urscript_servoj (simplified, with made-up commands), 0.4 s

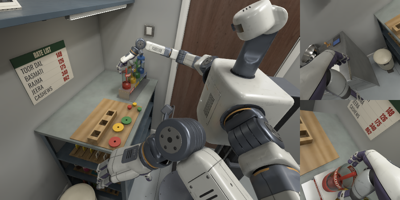R joints 45 70 -31 85 84 -68 -16, 573 -479 1080, 0 0 -100, 94 35 0, 75, tips 15 2 124, 24 92 125, 6 91 125, -10 41 60, -22 40 54. L joints 121 88 -97 140 -100 82 -127, 399 310 1185, 0 0 -100, -100 0 0, 96, tips 15 12 123, 21 -106 124, 4 -106 125, -13 -107 122, -28 -104 102. Torso joints 779. Base. Camera 350 499 1589, 2 -79 -61, -99 -9 7
right: servoj([0.7779, 1.2262, -0.5358, 1.4881, 1.4689, -1.1930, -0.2727])
right: rq_move(56)
right: set_thumb([0.015, 0.002, 0.124])
right: set_index([0.024, 0.092, 0.125])
right: set_middle([0.006, 0.091, 0.125])
right: set_ring([-0.010, 0.041, 0.060])
right: set_little([-0.022, 0.040, 0.054])
left: servoj([2.1135, 1.5319, -1.6956, 2.4354, -1.7482, 1.4271, -2.2238])
left: rq_move(0)
left: set_thumb([0.015, 0.012, 0.123])
left: set_index([0.021, -0.106, 0.124])
left: set_middle([0.004, -0.106, 0.125])
left: set_ring([-0.013, -0.107, 0.122])
left: set_little([-0.028, -0.104, 0.102])
set_torso([0.779])
set_base([0.000, 0.000, 0.0000])

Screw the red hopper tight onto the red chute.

right: servoj([0.9905, 1.0317, -0.5552, 1.0985, 1.6671, -1.5966, -1.1196])
right: rq_move(55)
right: set_middle([0.006, 0.092, 0.125])
right: set_ring([-0.010, 0.041, 0.064])
right: set_little([-0.022, 0.040, 0.057])
left: servoj([2.1136, 1.5336, -1.6956, 2.4355, -1.7480, 1.4268, -2.2252])
set_base([0.000, 0.000, -0.0002])
